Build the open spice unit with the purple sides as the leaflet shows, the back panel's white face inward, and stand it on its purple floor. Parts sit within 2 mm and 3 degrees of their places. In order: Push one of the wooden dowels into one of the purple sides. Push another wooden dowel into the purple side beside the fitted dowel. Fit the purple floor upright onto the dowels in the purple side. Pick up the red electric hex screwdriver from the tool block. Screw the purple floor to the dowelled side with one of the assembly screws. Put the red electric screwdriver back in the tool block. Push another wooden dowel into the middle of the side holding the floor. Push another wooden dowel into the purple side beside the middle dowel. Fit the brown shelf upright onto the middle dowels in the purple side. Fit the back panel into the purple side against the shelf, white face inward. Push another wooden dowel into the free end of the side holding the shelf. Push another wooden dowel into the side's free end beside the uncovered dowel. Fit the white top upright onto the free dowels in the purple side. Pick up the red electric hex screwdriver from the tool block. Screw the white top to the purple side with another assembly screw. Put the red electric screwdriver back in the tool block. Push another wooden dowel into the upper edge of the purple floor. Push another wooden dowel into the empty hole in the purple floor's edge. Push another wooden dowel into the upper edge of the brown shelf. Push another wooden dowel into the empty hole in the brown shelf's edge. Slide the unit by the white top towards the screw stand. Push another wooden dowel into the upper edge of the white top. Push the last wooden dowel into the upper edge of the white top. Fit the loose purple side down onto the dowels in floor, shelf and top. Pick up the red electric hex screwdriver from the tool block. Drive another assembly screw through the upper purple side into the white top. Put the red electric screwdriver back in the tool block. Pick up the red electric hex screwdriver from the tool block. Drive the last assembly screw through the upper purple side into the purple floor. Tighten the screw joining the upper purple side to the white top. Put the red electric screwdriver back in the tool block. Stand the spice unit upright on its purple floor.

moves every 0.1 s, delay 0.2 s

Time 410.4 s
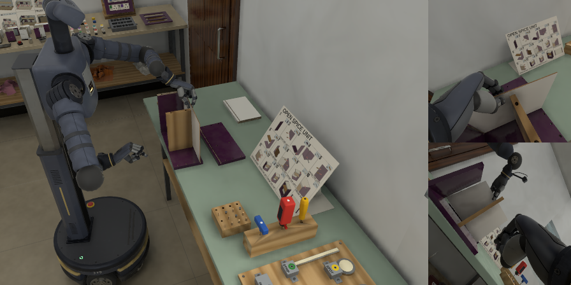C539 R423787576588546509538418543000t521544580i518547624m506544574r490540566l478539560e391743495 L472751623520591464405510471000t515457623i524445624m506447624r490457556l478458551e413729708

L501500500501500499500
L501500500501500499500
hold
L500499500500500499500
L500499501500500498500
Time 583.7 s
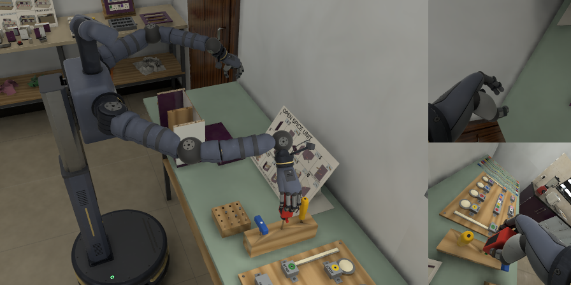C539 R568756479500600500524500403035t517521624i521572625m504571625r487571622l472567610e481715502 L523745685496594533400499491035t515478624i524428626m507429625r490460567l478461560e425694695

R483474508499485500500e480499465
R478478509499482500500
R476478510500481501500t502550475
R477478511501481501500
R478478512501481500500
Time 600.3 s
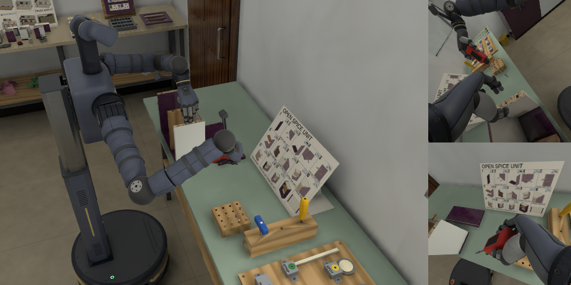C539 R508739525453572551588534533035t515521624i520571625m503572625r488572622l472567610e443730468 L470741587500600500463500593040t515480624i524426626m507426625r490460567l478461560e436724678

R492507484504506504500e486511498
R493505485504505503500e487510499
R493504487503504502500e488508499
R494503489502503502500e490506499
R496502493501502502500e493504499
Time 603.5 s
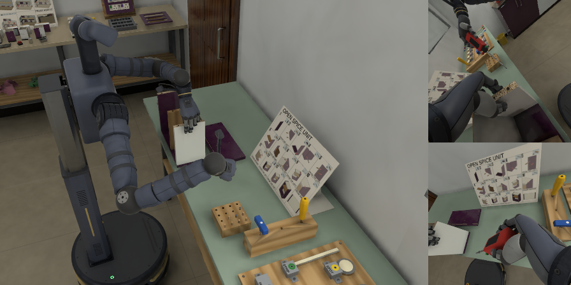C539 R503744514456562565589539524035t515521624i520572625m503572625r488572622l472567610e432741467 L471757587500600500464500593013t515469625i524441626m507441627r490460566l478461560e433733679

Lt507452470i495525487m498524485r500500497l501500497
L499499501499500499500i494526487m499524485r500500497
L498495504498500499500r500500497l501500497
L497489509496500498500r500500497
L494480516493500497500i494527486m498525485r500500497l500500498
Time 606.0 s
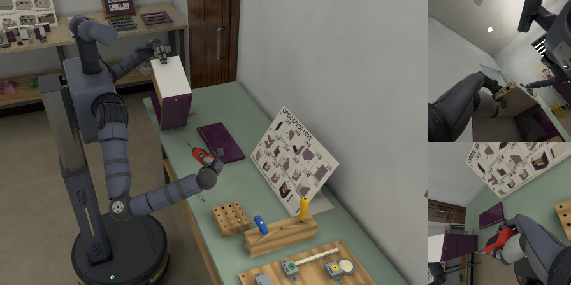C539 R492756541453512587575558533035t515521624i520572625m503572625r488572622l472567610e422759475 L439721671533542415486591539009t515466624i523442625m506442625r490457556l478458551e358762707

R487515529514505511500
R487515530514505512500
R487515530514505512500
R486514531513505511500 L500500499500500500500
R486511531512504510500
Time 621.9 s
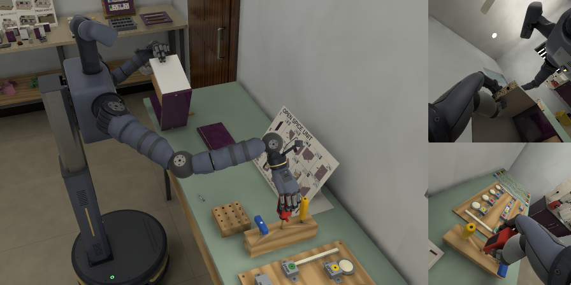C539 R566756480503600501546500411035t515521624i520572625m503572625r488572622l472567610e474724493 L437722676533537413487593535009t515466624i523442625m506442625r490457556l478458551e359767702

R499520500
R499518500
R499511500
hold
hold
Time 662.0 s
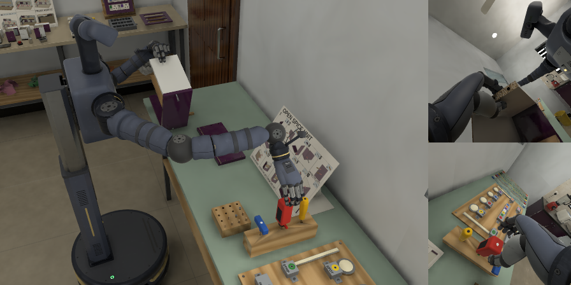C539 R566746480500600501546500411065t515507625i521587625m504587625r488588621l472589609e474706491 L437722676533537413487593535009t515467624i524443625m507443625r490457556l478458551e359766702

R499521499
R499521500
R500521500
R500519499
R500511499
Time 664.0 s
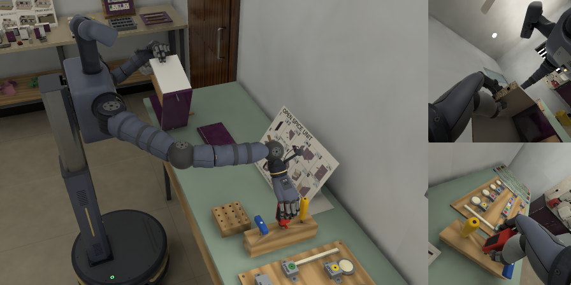C539 R566765479499600500544500410040t515517625i521573625m504573625r488573621l472577609e474712491 L437722676533537413487593535009t515467624i524443625m506443625r490457556l478458551e359766702

Rt502530492i499486496m500494498r500497499
Rt505548480i499477492m500489496r500494498
R499498500t505551475i499473490m500487495r500493498
R499491500t505551475i500470489m500484495l500498500
R500481500i500469489e500491499
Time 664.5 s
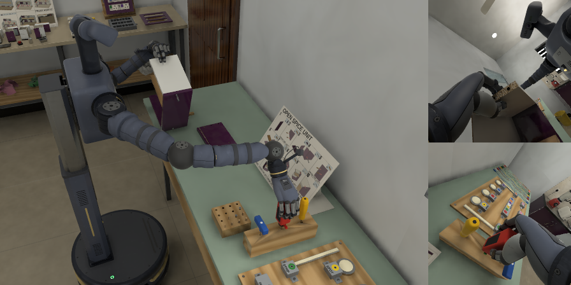C539 R566765479499600500544500410035t516521624i520571625m504571625r487571621l472569609e474712491 L437722676533537413487593535009t515467624i524443625m506443625r490457556l478458551e359767702

R500468500e500485501
R499459500m501484494r501492498
R499456501
R498459501501499500500
R489473505505495500500
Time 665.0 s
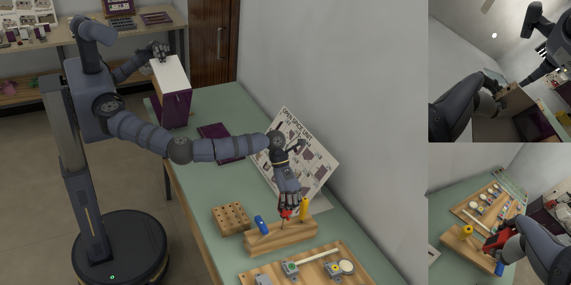C539 R566751479500600500544500410035t517521624i523571625m504571625r488571622l472568609e474707491 L437722676533537413487593535009t515467624i524443625m506443625r490457556l478458551e359767702

R478488510509490500500
R472496512511487500500
R472497513512486500500
R473496514512486500500
R473496514512486500500
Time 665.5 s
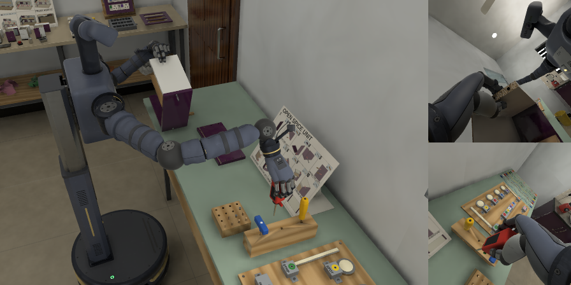C539 R557741484499599513557511418035t517521624i523571625m505571625r488571622l472567609e467705482 L437722676533537413487593535009t515467624i524443625m506443625r490457556l478458551e359767702

R473496514512486500500
R473496514512486500500
R473497514513486500500
R473497513513486500500t503550475
R474496513512486500500
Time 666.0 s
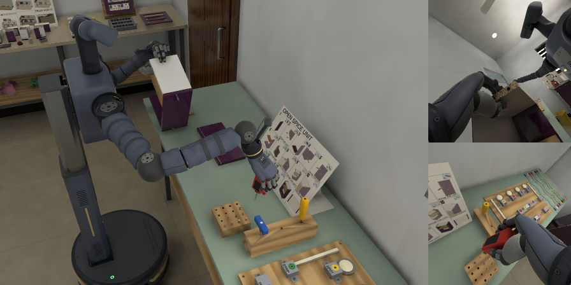C539 R542739492493594533575527440035t517521624i523571625m505571625r488571622l472567609e453707470 L437722676533537413487593535009t515467624i524443625m506443625r490457556l478458551e359767702

R476497513511487500500
R485498509507492501500
R494498503
R499498500501500500500
hold
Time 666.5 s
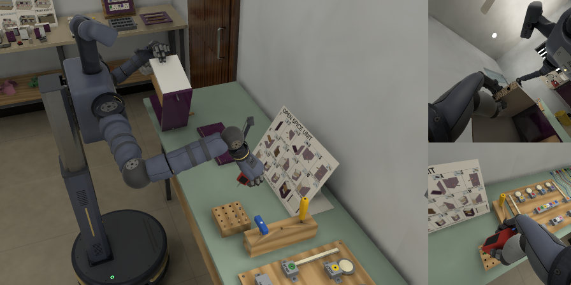C539 R531738498484587546585536461035t516521624i523571625m505571625r488571622l472567609e442708464 L437722676533537413487593535009t515467624i524443625m506443625r490457556l478458551e359767702

hold
R500499500
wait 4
R499499502501499500500
R500500506
R500500509502498501500
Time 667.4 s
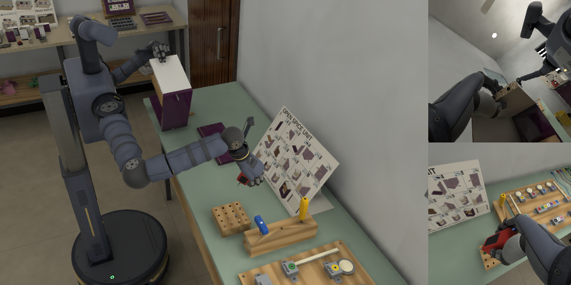C539 R531738498485587547585536461035t516521624i523571625m505571625r488571622l472567609e442708464 L437722676533537413487593535009t515467624i524443625m506443625r490457556l478458551e359767702

R501501513502496501500
R501502517503495501500
R500503522504495501500
R500504525505494502500
R499506528506493502500
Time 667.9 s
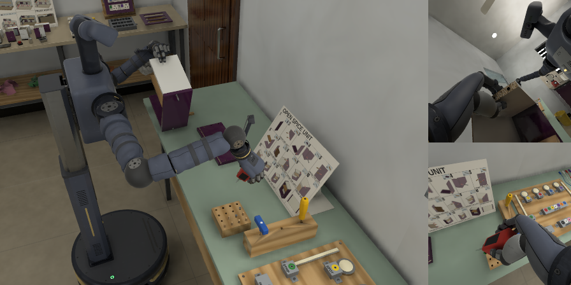C539 R532739504481585549587538468035t516521624i523571625m505571625r488571622l472567609e444708465 L437722676533537413487593535009t515467624i524443625m506443625r490457556l478458551e359767702

R499508531506493503500 Lt506453472i494528485m499521488
R497510534507492503500e512506507 Le501500500
R495511537508491504500e512509507
R492514540509491505500e513510509
R491513542510491505500e513512509 Le501501500
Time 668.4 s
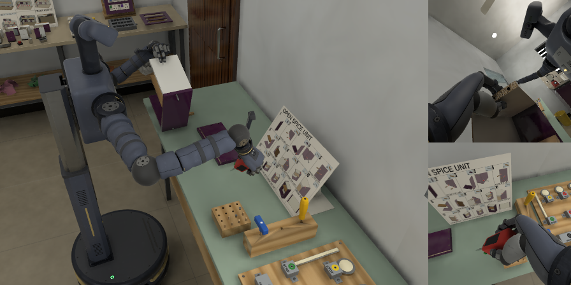C539 R531743520471579554588544483035t516521624i523571625m505571625r488571622l472567609e449709468 L437722676533537413487593535009t515467624i524443625m506443625r490457556l478458551e359767702

R488515542510491506500e511515509
R485518542511491507500e512518510
R482518542512491508500e512521511
R480518542512492510500e509526511
R477518541513493511500e507528511
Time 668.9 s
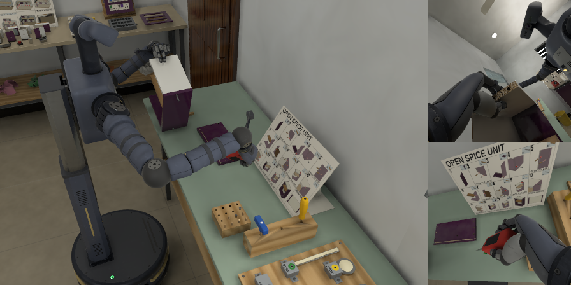C539 R524751543453564561583555507035t516521624i523571625m505571625r488571622l472567609e456717473 L437722676533537413487593535009t515467624i523443625m505443625r490457556l478458551e359767702

R474518539514494512500e503530510
R472516536514496512500e499533510
R472514531514498513500e494536509
R472513525514500513500e489534506
R474511519513502512500i497469488r501491498e485531503
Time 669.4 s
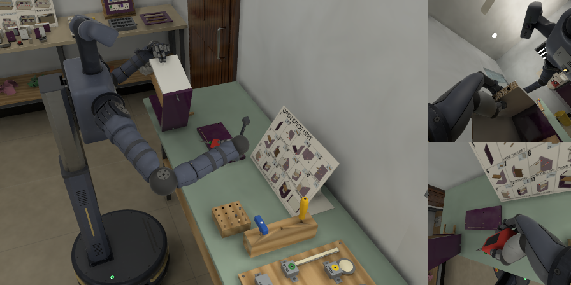C539 R510760565435536566568566531035t516521624i523571625m505571625r488571622l472567609e458732479 L437722676533537413487593535009t515467624i523443625m505443625r490457556l478458551e359767702

R476508514513503511500e482527501
R479507509512504511500e479524500
R482506504511506510500e476521498
R484505500510507508500i492471488m500483494r501490497e475519496
R487504496510507507500e474516495
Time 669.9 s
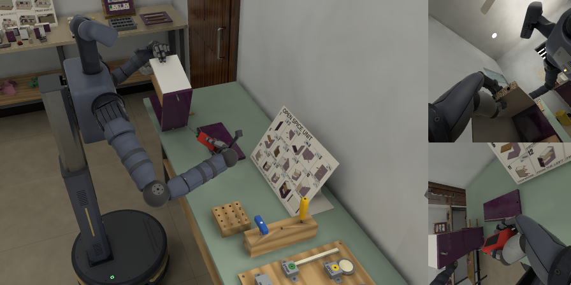C539 R497764575433504574555570546034t514521624i528568625m505572625r488572622l472567609e450748480 L437722676533537413487593535009t515467624i523443625m505443625r490457556l478458551e359767702

R489504494509507506500t506546477i491480491m501478492r502488496e474514496
R490504492508507506500i490487493m502475491e474511496
R491503490507507505500e475510496
R493503489507507504500t507544478i494486493m503475490 Lt505453472i494528484
R494503489506507503500i498488495r502488497l502496499
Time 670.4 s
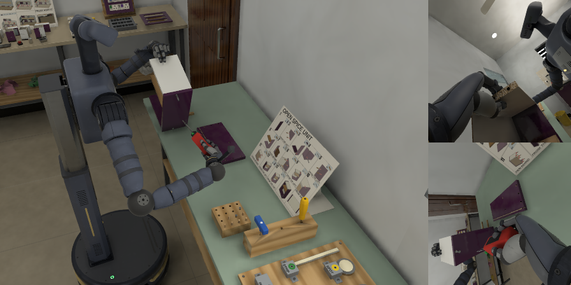C539 R490766573444483581552569550025t514526623i526557622m502575626r488574622l472567609e436757478 L437722676533537413487593535009t515467624i523443625m505443625r490457556l478458551e359767702

R494503489505507503500
R495502489505506503500
R495502490504505502500
R496501491503504501500t511544478m502474490l502499500
R497501493503503501500
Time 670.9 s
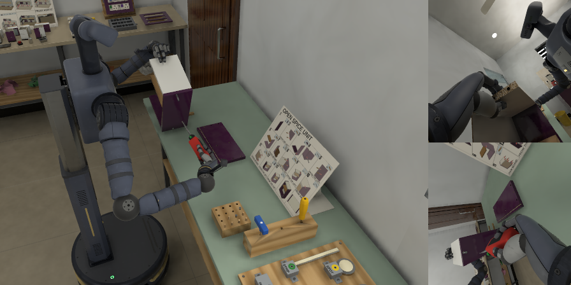C539 R488768568456472585554567550025t512526623i522558623m503576626r488574621l471566609e424760476 L437722676533537413487593535009t515467624i524443625m505443625r490457556l478458551e359767702

R498501495502502501500
hold
R500499499
hold
hold
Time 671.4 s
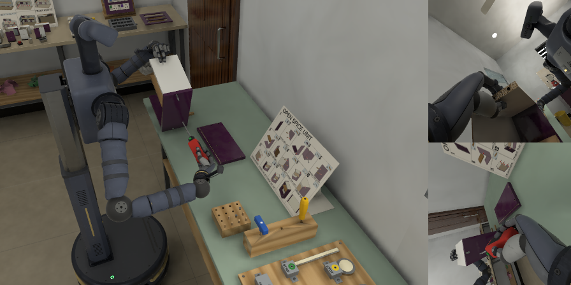C539 R487768564462468586556566550025t515527623i522559623m502575626r488572621l471565609e418761475 L437722676533537413487593535009t515467624i524443625m505443625r490457556l478458551e359767702

R498498502i497486494m503473489l502501500
R494494513
R489489525
R487486531
R487486532501501500500t507543478l501499500
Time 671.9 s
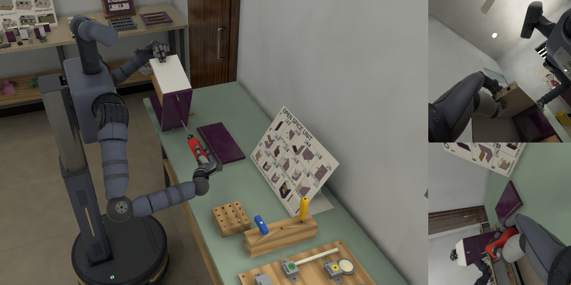C539 R485767567461468586556566550025t515527623i522560623m501575626r488572621l472566609e418761475 L437722676533537413487593535009t515467624i524443625m505443625r490457556l478458551e359767702

R489488527
R490490522
R492492518m505473488l502502500
R494493514
R496496507
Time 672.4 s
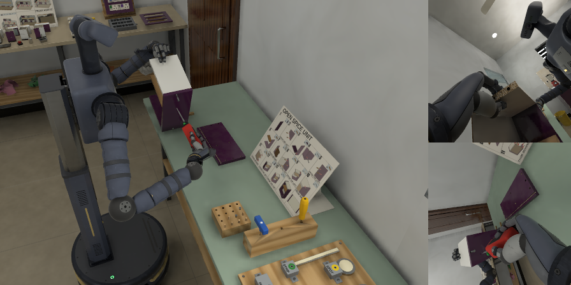C539 R479761582462467586557566550025t515527623i522560623m500575626r488572621l471565609e420762476 L437722676533537413487593535009t515467624i524443625m505443625r490457556l478458551e359767702

R498498502i498487495m503473489l501498500
hold
hold
R501498500500501501500l502501500
R501497500500503502500
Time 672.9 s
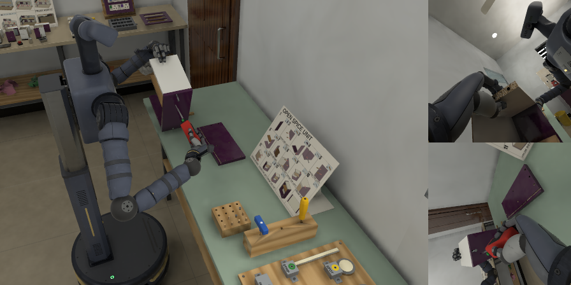C539 R478759585462467586557566550025t515527623i522560623m501575626r488572621l471565609e422762477 L437722676533537413487593535009t515467624i524443625m505443625r490457556l478458551e359767702

R500497499501503502500
R500497499501503502500
R501497500501504502500l501499500
R501497500500503501500
R500498500500502501500
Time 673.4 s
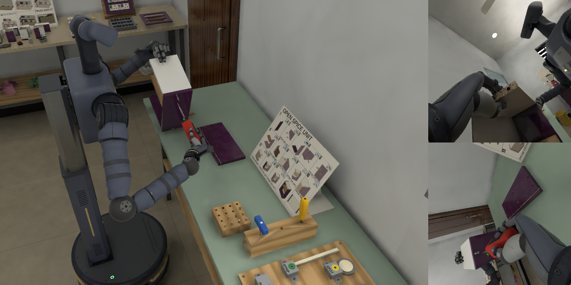C539 R479758585467466588557567548025t515527623i522560623m501575626r488572621l472566609e421761476 L437722676533537413487593535009t515467624i524443625m505443625r490457556l478458551e359767702

Li493529483
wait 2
R499499501
R498499503
R498498504
R498498504
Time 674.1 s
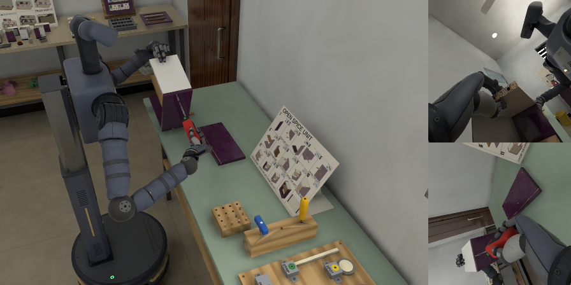C539 R479758585470465589558568546025t515527623i522560623m501575626r488572621l471565609e420760475 L437722676533537413487593535009t515467624i524443625m505443625r490457556l478458551e359767702

R499498503
R499498502
R499498502
R499498502
hold
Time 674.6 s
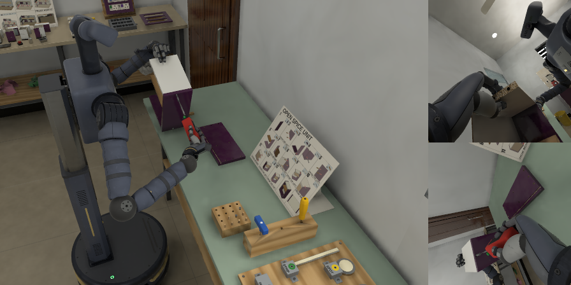C539 R478757587470465589558568546025t515527623i522560623m501575626r488572621l471565609e421760475 L437722676533537413487593535009t515467624i524443625m505443625r490457556l478458551e359767702

hold
R499499500
Rt507542479r501490497l502501500
hold
R499498501
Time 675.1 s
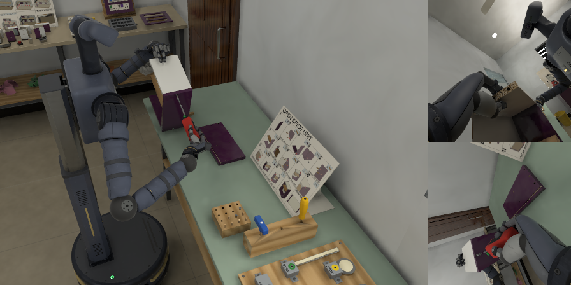C539 R478757587470465589558568546025t515527623i522560623m501575626r488572621l471566609e422760475 L437722676533537413487593535009t515467624i524443625m505443625r490457556l478458551e359767702

R498498501i498487495l502499499 L500500499
R498497501 L500500498
R498497501
R498497501501499500500 L500501498
R497497502 L500501497500501500500
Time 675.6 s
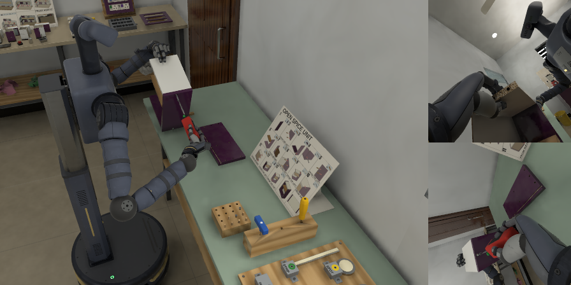C539 R478757588470465589558568546025t515527623i522560623m501575626r487572621l472565608e422760475 L437722676533537413487593535009t515467624i524443625m505443625r490457556l478458551e359767702

R498497502
hold
hold
hold
hold
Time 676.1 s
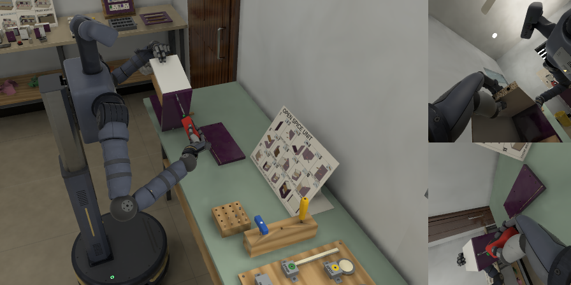C539 R478756588470465589558567546025t515527623i522560623m501575625r487572620l472565608e422760475 L437722676533537413487593535009t515467624i524443625m505443625r490457556l478458551e359767702

hold
hold
R496497503501500501500 L499502497
R494496504501500502500
R494496504 L500502496
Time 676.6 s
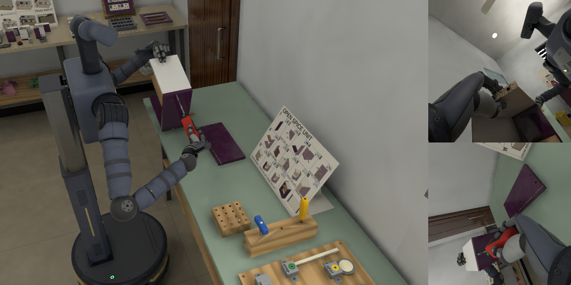C539 R478756588470465589558567546025t515527623i522560623m501575625r487572620l472565608e422760475 L437722676533537413487593535009t515467624i524443625m505443625r490457556l478458551e359767702

R496496504
R496496504
R496496505 L500502495501501500500
R495496505
R495496506
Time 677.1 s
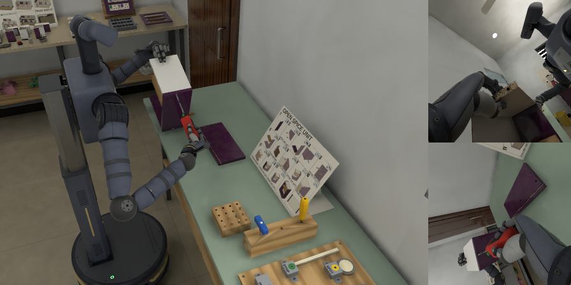C539 R477755588471465589557568546025t514527623i522559623m502575625r487572620l472566608e422759475 L437722676533537413487593535009t515467624i524443625m505443625r490457556l478458551e359767702

hold
R495496505i498488495r501490498l501499500
R495496505
hold
hold
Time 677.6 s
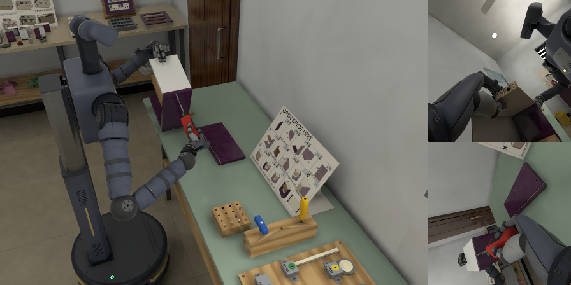C539 R477755589471465589558568546025t514527623i522559623m502575625r487573621l472566609e422759475 L437722676533537413487593535009t515467624i524443625m505443625r490457556l478458551e359767702

hold
hold
hold
hold
hold
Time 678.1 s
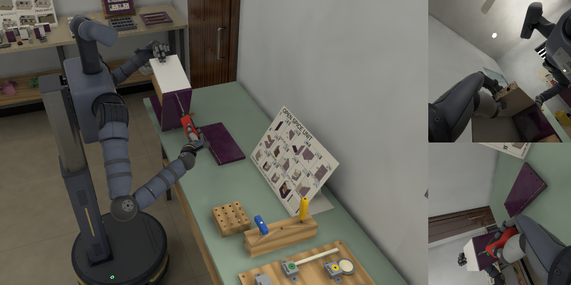C539 R477755589471465589558568546025t514527623i522559623m502575625r487573621l471566609e422759475 L437722676533537413487593535009t514467624i524443625m505443625r490457556l478458551e359767702

hold
hold
hold
hold
hold
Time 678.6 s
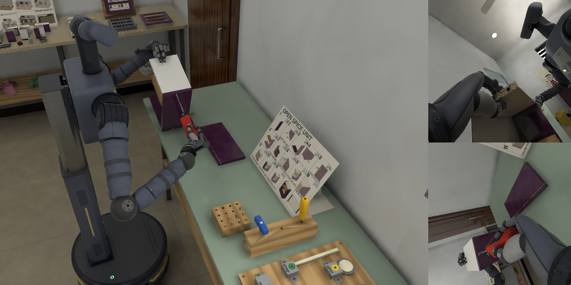C539 R477755589470465589558567546025t513527623i522559623m502575625r487573621l471567609e422759475 L437722676533537413487593535009t514467624i524443625m505443625r490457556l478458551e359767702

hold
Rt510543479i498489496l501497500
hold
Li494530483
hold
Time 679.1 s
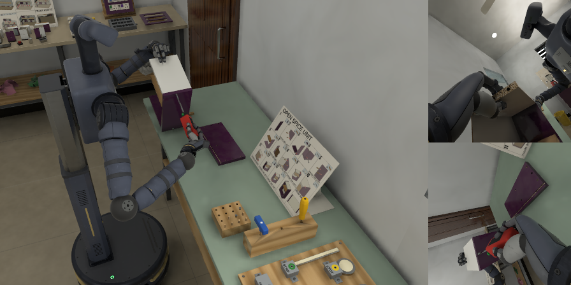C539 R476755589470465589558567546025t512526623i522559623m502575625r487573621l471567609e422759475 L437722676533537413487593535009t515467624i524443625m505443625r490457556l478458551e359767702

hold
Rt512543479i498490496l501498500 L501502495
hold
hold
hold
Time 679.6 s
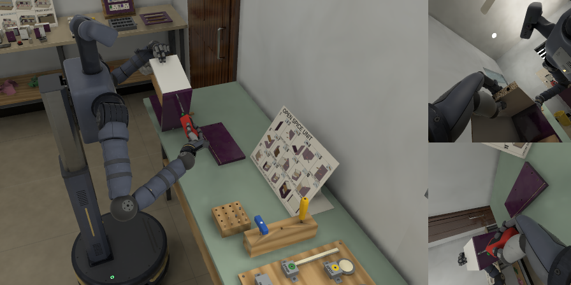C539 R476755589470465589558567546025t512526623i522558623m502575625r487573621l471567609e422759475 L437722676533537413487593535009t514467624i523443625m505443625r490457556l478458551e359767702

hold
hold
hold
hold
Rt513543478l501499499
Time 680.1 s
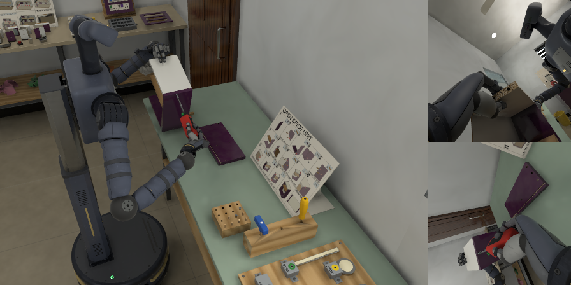C539 R476755589470465589558567546025t512526623i522558623m502575625r487573621l471567609e422759475 L437722676533537413487593535009t514467624i523443625m505443625r490457556l478458551e359767702

hold
hold
Rl501496500
hold
hold
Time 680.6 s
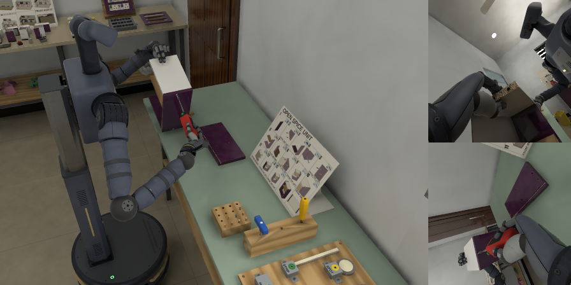C539 R476755589470464589558567546025t513526623i522558623m502575625r487574621l471567609e422760475 L437722675533537413487593535009t514467624i523443625m505443625r490457556l478458551e359767702

Rt513543478l501500500
R498497502 L501502497
R499494501499498501500
R499493501
R498495502t513547476i498485495m503468487l501496499
R497497503
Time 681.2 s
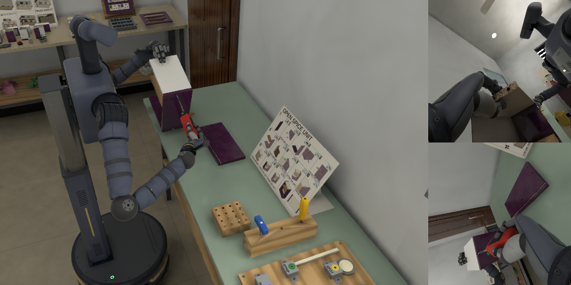C539 R476754589470466589558567546025t513526623i522558623m502575625r487573621l471567609e423759475 L437722675533537413487593535009t514467624i523443625m505443625r490457556l478458551e359767702

R497497504
R497497504t516549474m499470488r500488497l502498500 L501503496
R497497505
R496496505t518550473i497489495r499488497l501499500
R496496505
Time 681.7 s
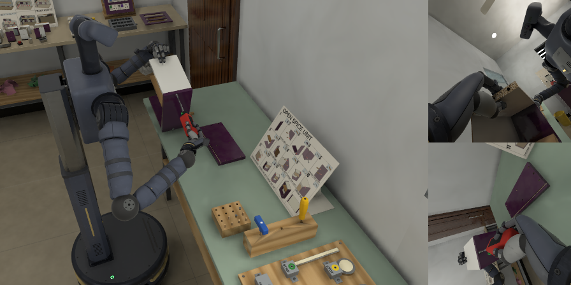C539 R476753589469466589558567546025t510525624i522555623m505575625r488575621l472563608e424758474 L436722676533537413487593535009t514467624i523443625m505443625r490457556l478458551e359767702

R495496506t518550473m501469487
R495496506500498503500 L502503494
R494496507t511550473i499482491m501476493r501494500l502499500 Lt508452470i496525487m499523486
R494496507
R493496508
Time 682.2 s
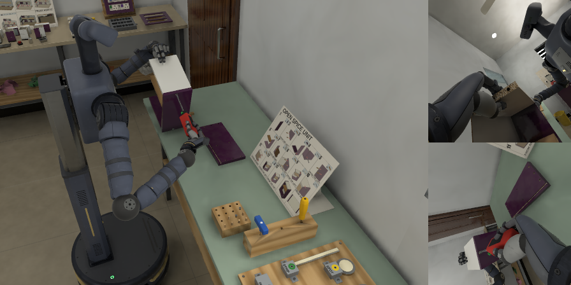C539 R476753590469466589558568546025t510525624i521556623m502575625r487574621l470562608e425757474 L436722676533537413487593535009t514467624i523443625m505444625r490457556l478458551e359767702

R493495508 L502503492
R493494508
R493494509
R493494509502499503500
R492494509t519550475i501488494r500492498
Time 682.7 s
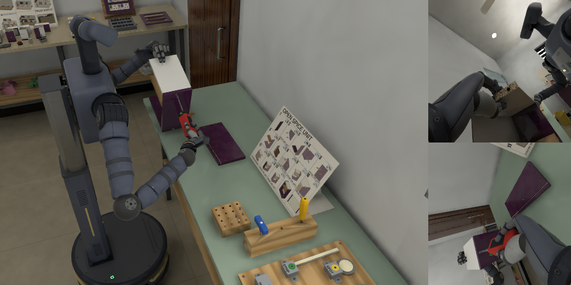C539 R476753590468467589558568546023t501525622i518551621m501575626r487577622l468565609e426757474 L437722676533537413487593535009t515468624i523444625m506444624r490457556l478458551e359767702

R492495509
L502504490
R493494508i502492496r501493499
hold
hold
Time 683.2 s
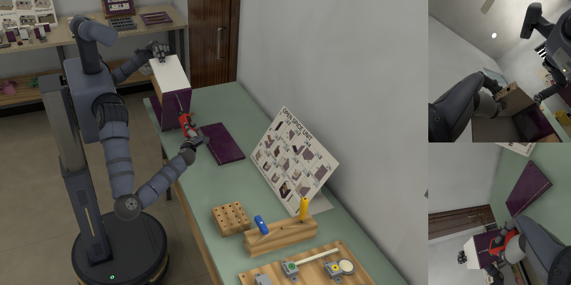C539 R476752591468467589558567546020t497525621i518547618m502575625r487578621l467566609e426757474 L437722676533537413487593535009t515468624i523444625m506444624r490457556l478458551e359767702

Ri500498500r499493499
hold
hold
hold
hold
